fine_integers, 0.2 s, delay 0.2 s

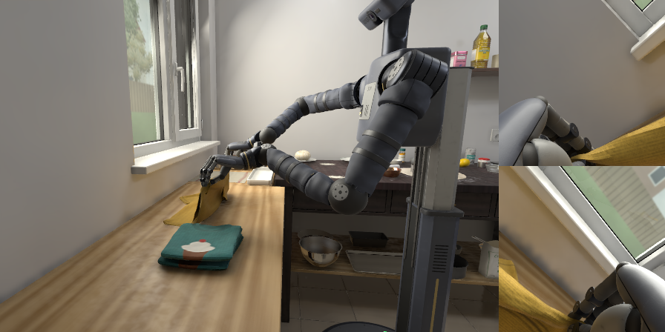R 633 -251 995, 41 -20 -89, 91 1 42, 0, tips 15 40 125, 21 53 126, 2 48 126, -13 47 122, -28 49 109. L 634 117 996, 57 26 -78, -76 -18 -62, 0, tips 15 -38 124, 21 -50 126, 5 -49 126, -13 -47 122, -28 -49 109. Base. Camera 378 980 1206, 13 -98 -17, -99 -13 0
63315,-25054,99472,19273,18661,2230,0,1520,3997,12481,2136,5303,12637,236,4831,12597,-1282,4686,12193,-2794,4935,10937,63416,11656,99621,-20002,15219,-4260,0,1468,-3768,12436,2149,-5013,12561,451,-4913,12604,-1259,-4684,12159,-2785,-4926,10920,0,0,0

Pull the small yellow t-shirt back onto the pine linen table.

60501,-25048,97300,19415,18522,2190,0,2055,7911,10288,1922,2906,11515,558,3594,11888,-1244,4718,12191,-2769,4959,10935,61040,11682,97435,-20064,15466,-3957,0,2036,-7503,10432,1885,-2782,11478,493,-3758,11899,-1245,-4729,12133,-2778,-4922,10920,0,0,0
